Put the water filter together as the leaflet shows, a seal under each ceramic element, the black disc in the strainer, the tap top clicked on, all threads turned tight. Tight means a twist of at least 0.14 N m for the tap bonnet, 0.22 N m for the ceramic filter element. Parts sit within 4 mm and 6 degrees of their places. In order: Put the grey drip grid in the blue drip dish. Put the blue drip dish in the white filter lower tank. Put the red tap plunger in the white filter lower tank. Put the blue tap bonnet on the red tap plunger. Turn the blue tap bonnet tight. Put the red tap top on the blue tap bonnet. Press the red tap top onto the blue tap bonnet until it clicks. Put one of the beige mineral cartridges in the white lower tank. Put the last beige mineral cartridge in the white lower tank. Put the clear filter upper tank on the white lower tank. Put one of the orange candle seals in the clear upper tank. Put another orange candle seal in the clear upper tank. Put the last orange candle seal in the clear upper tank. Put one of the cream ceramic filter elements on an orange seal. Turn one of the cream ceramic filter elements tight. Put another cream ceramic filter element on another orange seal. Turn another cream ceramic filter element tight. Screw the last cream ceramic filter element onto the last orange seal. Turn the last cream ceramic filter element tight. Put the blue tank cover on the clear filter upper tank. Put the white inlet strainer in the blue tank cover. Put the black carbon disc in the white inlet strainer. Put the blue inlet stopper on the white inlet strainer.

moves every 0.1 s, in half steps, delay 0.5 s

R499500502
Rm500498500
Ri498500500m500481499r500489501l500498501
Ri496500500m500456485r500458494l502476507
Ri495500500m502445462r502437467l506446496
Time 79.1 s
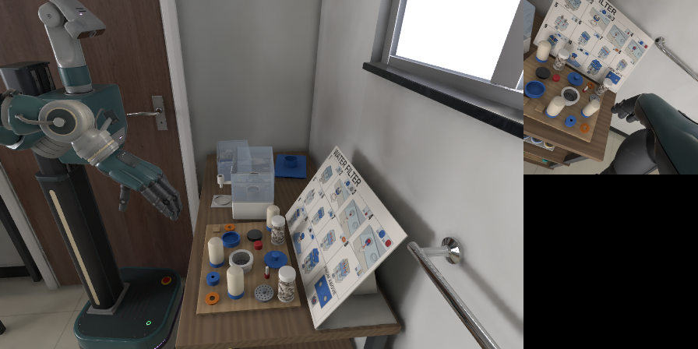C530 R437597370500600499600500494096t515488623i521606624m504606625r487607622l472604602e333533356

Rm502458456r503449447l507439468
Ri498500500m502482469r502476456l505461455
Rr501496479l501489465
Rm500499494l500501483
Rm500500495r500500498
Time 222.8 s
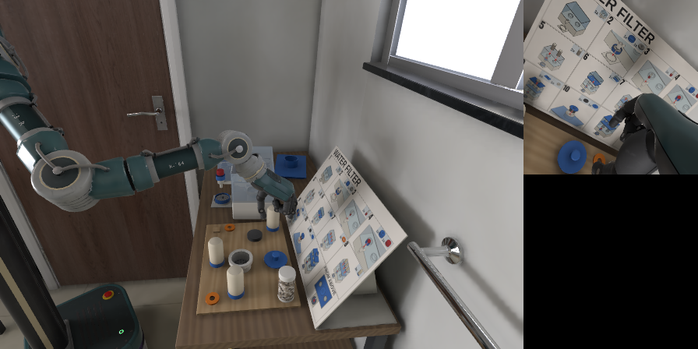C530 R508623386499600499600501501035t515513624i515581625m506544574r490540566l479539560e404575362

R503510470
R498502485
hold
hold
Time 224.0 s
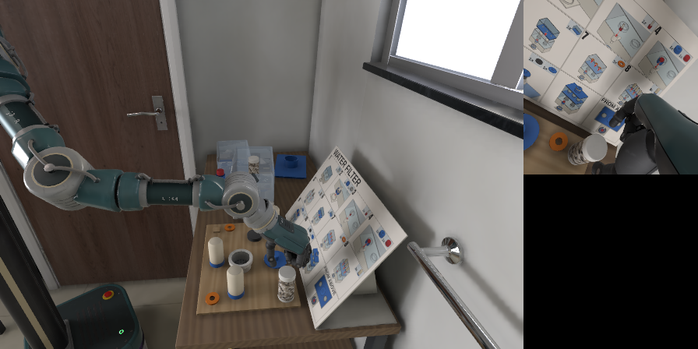C530 R512631365499600499600501501035t515513624i515581625m506544574r490540566l479539560e405573360

R498516501t500505500i500495500m500500499r500500499l500500499
R496508501t500500501i500500501m500500501r500500501l500500501
Rt500507500i500496500
Rt500504500i500496500
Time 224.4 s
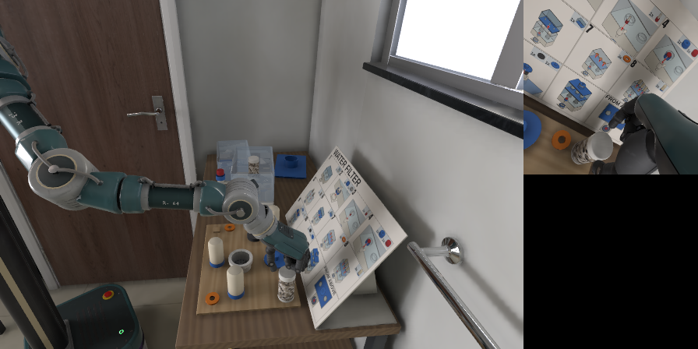C530 R512638365499600499600501501026t515518624i515575625m506544573r490540565l478539559e406575363

Rt500502500i500495500
Rt500503500i500497500
Rt501510498i501492498m500500498r500501498l501500498
Rt502517496i502486496m500500497r500500497
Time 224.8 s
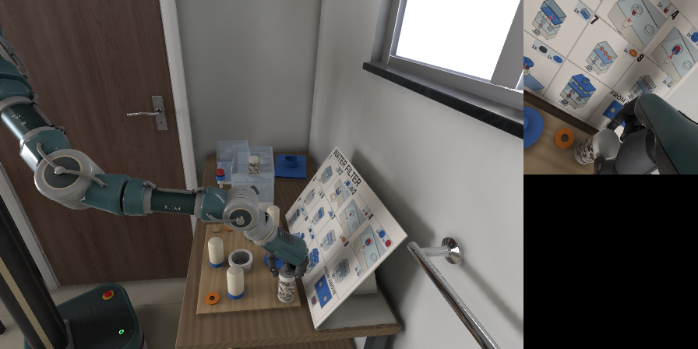C530 R512640365499600499600501501024t515519625i515574625m506544574r490540566l478539559e406576364

Rt501518495i502485496m500500497l501500497
Rt501518496i502483496m500500497r500500497
Rm500500497r500500497l501500497
Rm500500497r500500497
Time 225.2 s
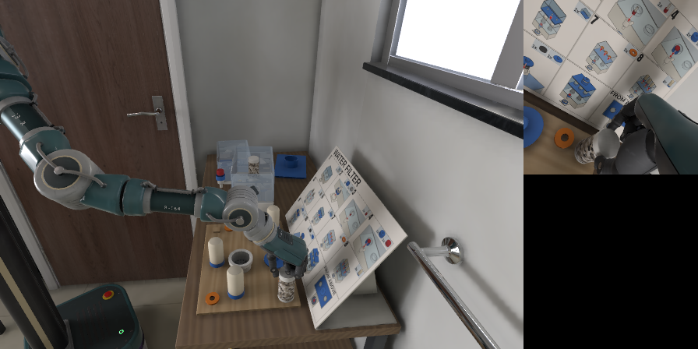C530 R512640365499600499600501501021t515522625i515571625m507544573r490540565l479539559e406576364

R496494501m500500497r500500497l500500498
R496482501m500500497r500501497l500500498
R497466503
R498448520m500500497r500501498l500501498
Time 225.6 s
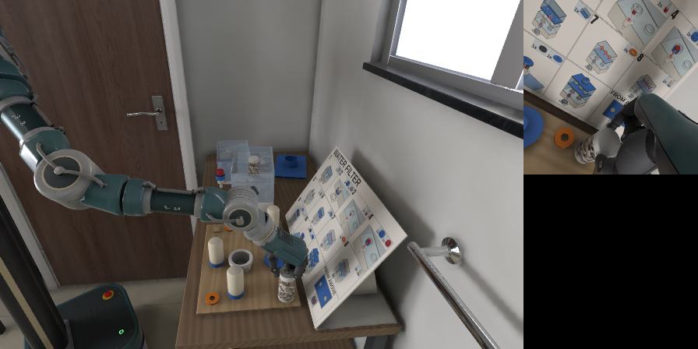C530 R512640365499600499600501501020t515523624i515571625m507544569r490540561l479539555e406576364

R500436542
R503426568
R505422589m500501499r499501499l500501499
R506418600
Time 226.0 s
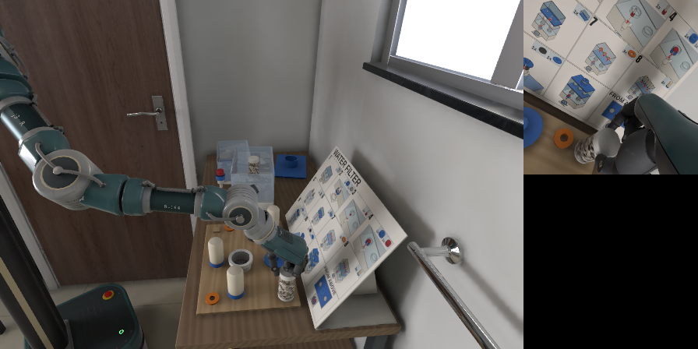C530 R512637365499600499600501501020t515523624i515571625m507544566r491541558l479539553e405575363

R503420603
R499422604r500502499l500501499
R495426605
R485430608
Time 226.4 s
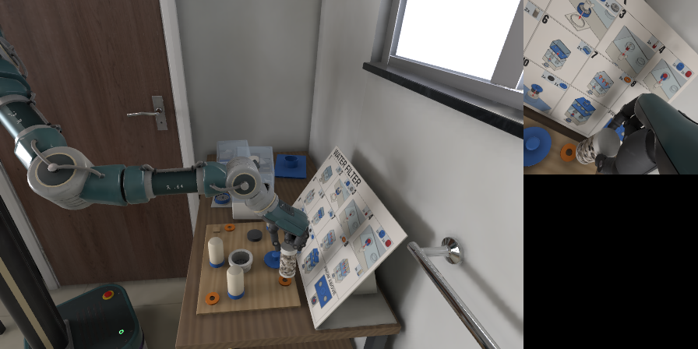C530 R513620381500600499600500500020t515523624i515571625m507544563r490541557l479541552e407573362

R476438610
R468444611
R461450612
R452458613e515504548
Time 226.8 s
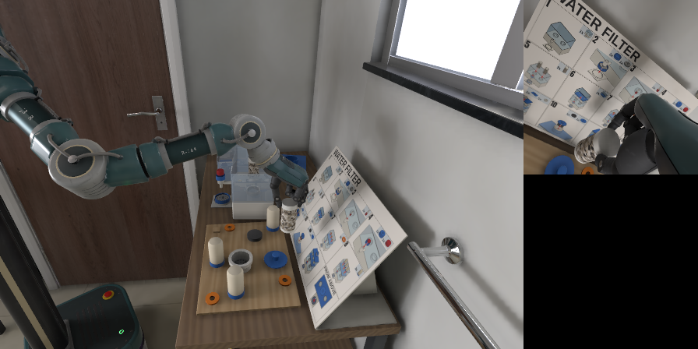C530 R514607400500600499600500500020t515523624i515571625m507545563r490543556l478542551e413572370

R445466611
R442476606
R444488600500500500500
R453504584
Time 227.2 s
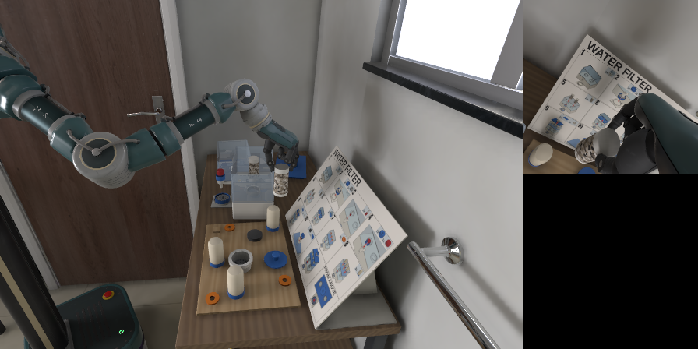C530 R508595424500600499600500500020t515523624i515571625m507545563r490543556l478542550e417572380

R462520566
R473534544
R481542530
R486546521
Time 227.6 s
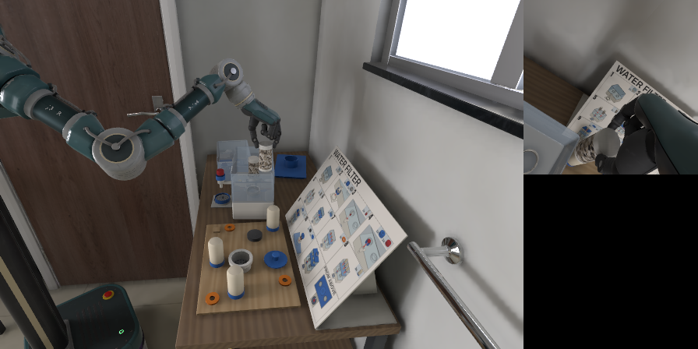C530 R497590446500600499600500500020t515523624i515571625m507545563r490543556l478542550e419575391

R490548514
R491552508
R494552505
R496550501
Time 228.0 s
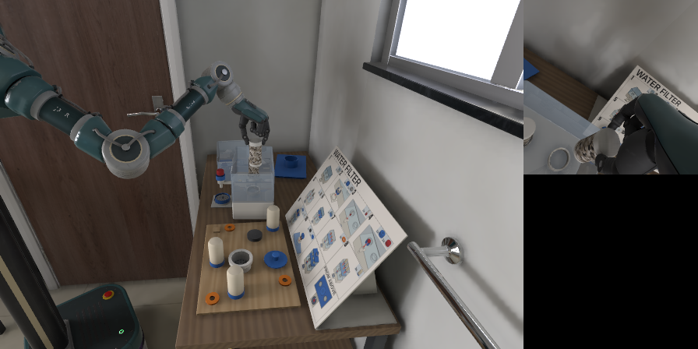C530 R490598458500600499600500500020t515523624i515571625m507545563r490543556l478542550e417579397

R496550501
R496542501
R498532501e495504496
R498514499
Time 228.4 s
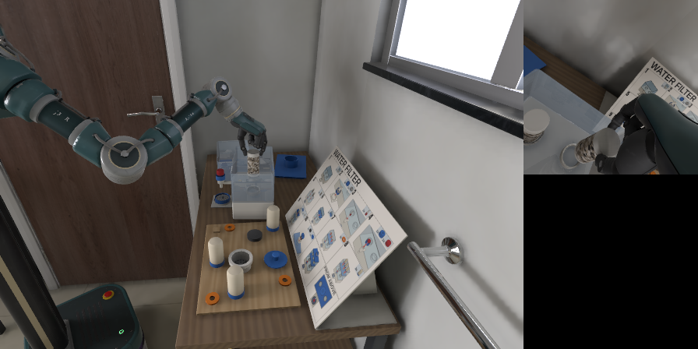C530 R490608459500600499600500500020t515523624i515571625m507545563r490543556l478542550e414583398

R498502499
hold
hold
R496498501
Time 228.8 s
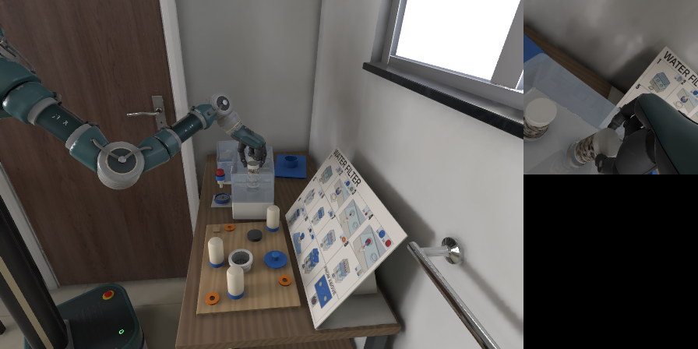C530 R489618459500600499600500500020t515523624i515571625m507545563r490543556l478542550e411586397

R496498501502500499500
R494502500
R496504501
R496506501
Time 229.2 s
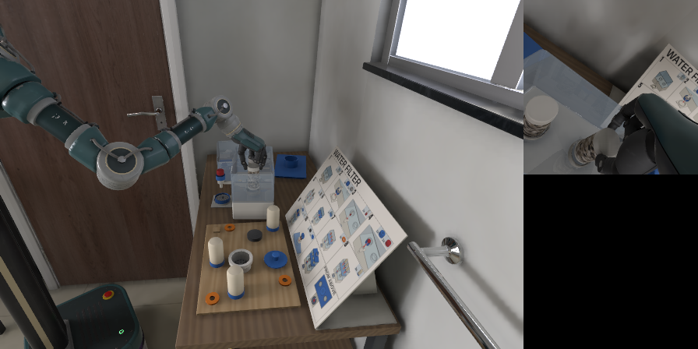C530 R490618459500600499600500500020t515523624i515571625m507545563r490543556l478542550e411586397

R498508501
R498508499
R498508499
R496506501
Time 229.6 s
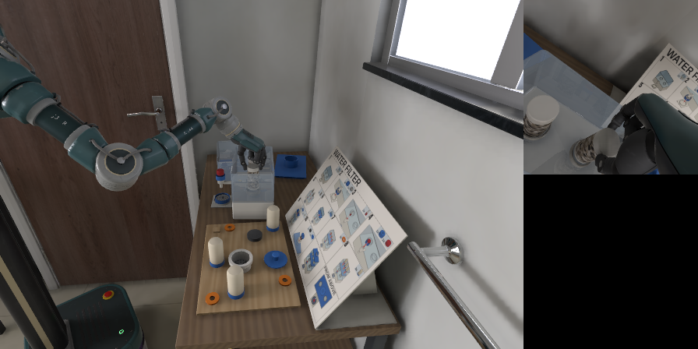C530 R489619459500600500600500500020t515523624i515571625m507545563r490543556l478542550e411586396

R496506501
R498506499
R498508499
R498506501
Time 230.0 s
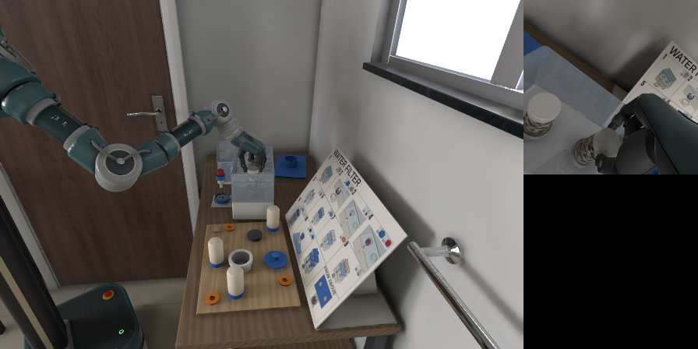C530 R489622459500600500600500500020t515523624i515571625m507545563r490543556l478542550e410587396

R496502501
R498498501
R498498499
hold
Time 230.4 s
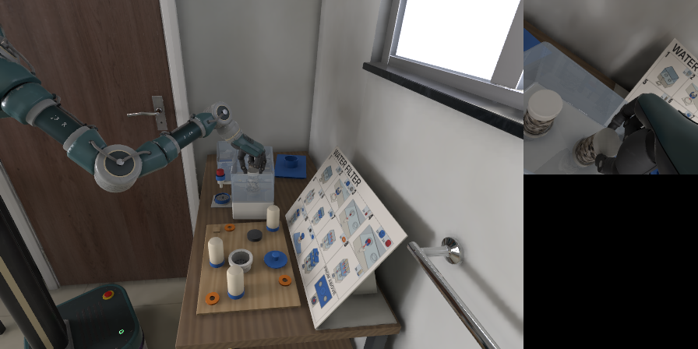C530 R489623459500600500600500500020t515523624i515571625m507545563r490543556l478542550e410587396

Rt503517496
hold
hold
R496498501500498500500t502515497i502486497
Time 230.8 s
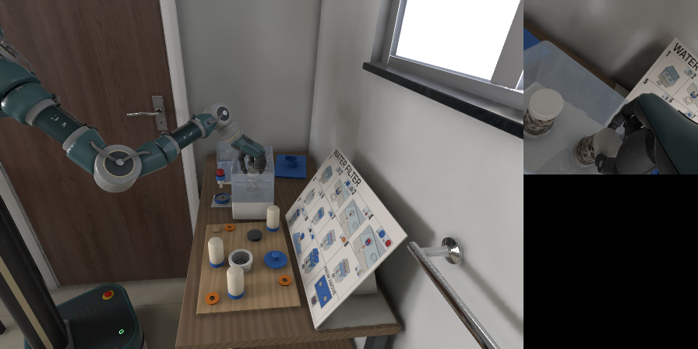C530 R489623459500600500600500500020t515523624i515571625m507545563r490543556l478542550e410587397

Rt501506499i501494499
R498498501500498500500t499500500i500501500
Rt500499500
Rt500498500i500501500
Rt500498500i500502500
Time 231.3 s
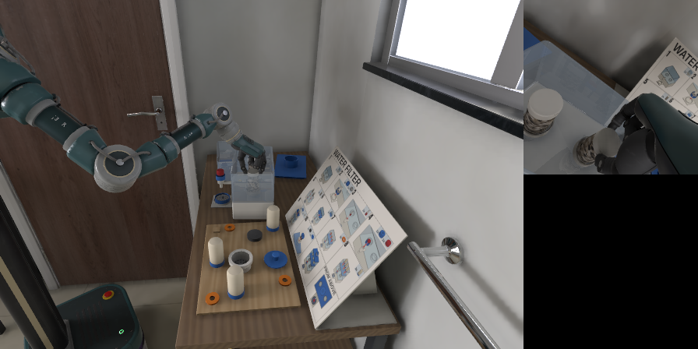C530 R489623459500600500600500500020t516523624i515571625m507545563r490543556l478542550e410587396

R498488499500502500500t500496500i500504500
R498472499
R498454501501502498500t500497500i500502500m500499505r500499502l500499501
R497444503m500500506r500498506l501498505
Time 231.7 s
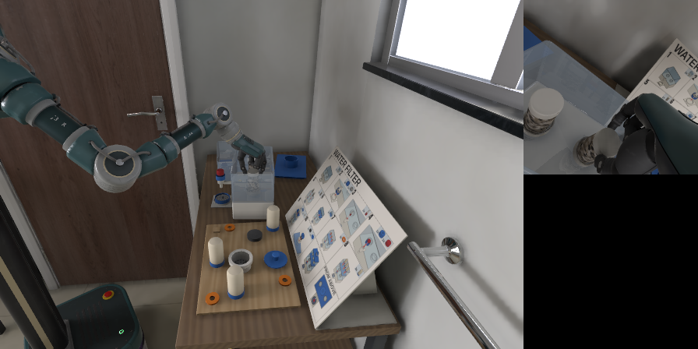C530 R489623459500600500600500502023t515521624i515573625m507545563r490543556l478542550e410587396

R495446511m500500506r500498504l500498504
R490454520m500500506r500498507l501499506
R489470524
R490484520m500499504r500499505l501499504
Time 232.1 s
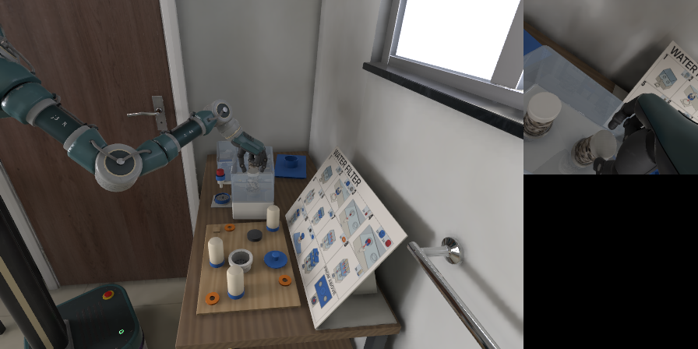C530 R489618460501600500600499500029t515517624i515577625m507545564r490543556l478542551e411586396

R493492510r500500502l500500502
hold
hold
hold
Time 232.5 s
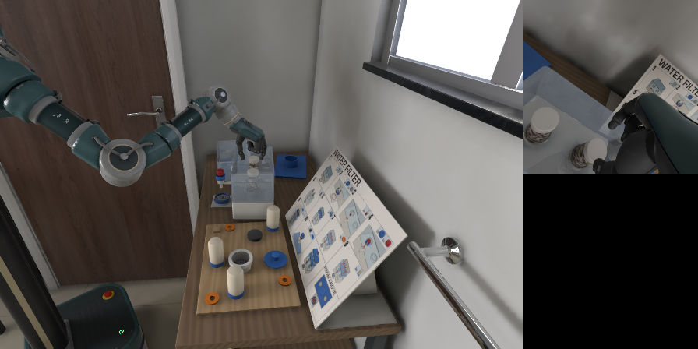C530 R488609463501600500600499500029t515516624i515577625m507544573r490540564l479540558e413584399

R498500501
Ri500501500
Rt500494501i500509500m499501505r500500501
Rt499477500i501527496m498512524r499499512l501499507
Rt500459491i504540489m497546540r497523541l499505529
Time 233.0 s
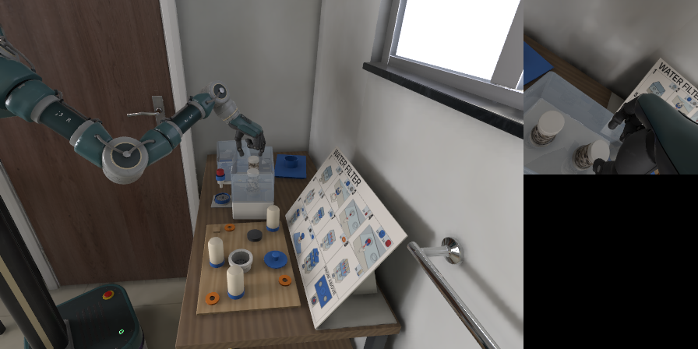C530 R488608464501600500600499500029t515516624i515577625m507543574r490540566l478539559e413584400

Rt499457483i505537485m498577529r495565546l494539545
Rt500469482i505524487m499574508r498589523l487576525
Ri503514491r500569498l490576498
Rm501517494l498545483
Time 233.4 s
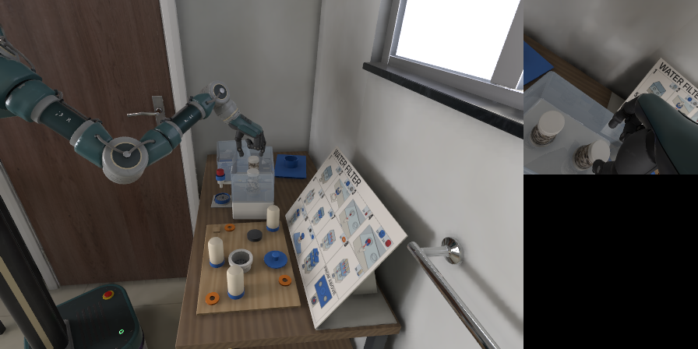C530 R488609464501600500600499500054t515502626i516595624m505548590r490539573l479538564e413584400

Rr501509494l502517485
R497498503t500503502i500498502m500498502r500498503l504496504
R492498514t500509507i500492507m500491507r500491508l504491508
R486500533500498500500t500512509i500488510m500487510r500488510
